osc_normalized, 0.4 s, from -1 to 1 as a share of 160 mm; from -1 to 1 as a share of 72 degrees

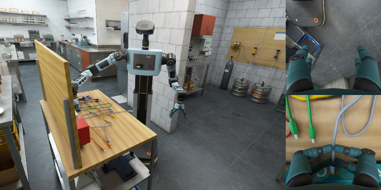R 429 -528 884, 0 -1 -100, 76 65 0, 0, tips 19 -8 109, 19 7 108, -19 9 109, -19 -9 109. L 270 341 834, 0 0 -100, 0 100 0, 112, tips 19 66 131, 19 -66 131, -19 -66 131, -19 66 131. Base. Camera 1507 61 1540, -92 -3 -39, -6 100 5

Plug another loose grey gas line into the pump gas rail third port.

[-0.029, 0.035, -0.018, 0.000, 0.000, 0.000, 1.00, 0.000, 0.000, 0.000, 0.000, 0.000, 0.000, 0.000, 0.000, 0.000, 0.000, 0.000, 0.000, -0.005, 0.002, 0.001, -0.002, -0.001, 0.000, -1.00, 0.000, 0.000, 0.000, 0.000, 0.000, 0.000, 0.000, 0.000, 0.000, 0.000, 0.000, 0.000, 0.000, 0.000, 0.000]
